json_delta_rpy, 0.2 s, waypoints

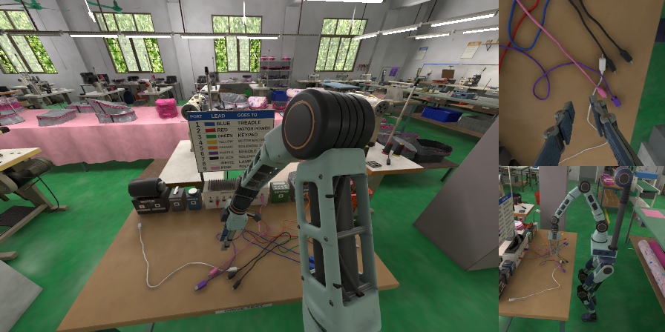R 417 185 113, -5 34 -94, -99 -16 0, 30. Base. Head -6 32. Camera 9 126 723, 84 -9 -53, -10 -99 0

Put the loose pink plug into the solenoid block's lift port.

{"arm": {"position": {"x": -40.7, "y": 36.2, "z": -13.2}, "rotation": {"roll": 0.6, "pitch": 0.1, "yaw": 17.8}}, "head": {"pan": 0.0, "tilt": -0.1}}
